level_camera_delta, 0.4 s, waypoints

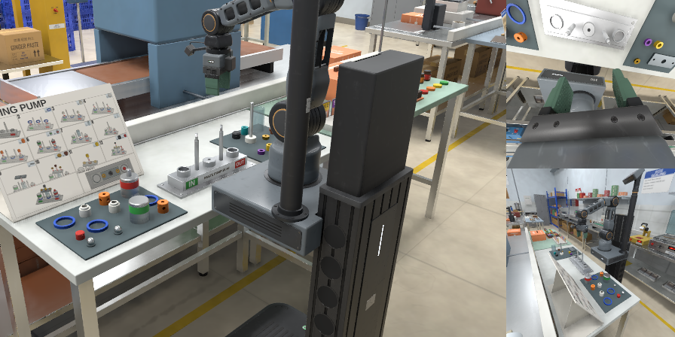R -86 442 1487, 0 100 1, 35 -1 94, 66. Base. Camera 730, 2 43 90, 100 -4 0

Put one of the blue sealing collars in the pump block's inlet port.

R416598416499476501500 B500500500
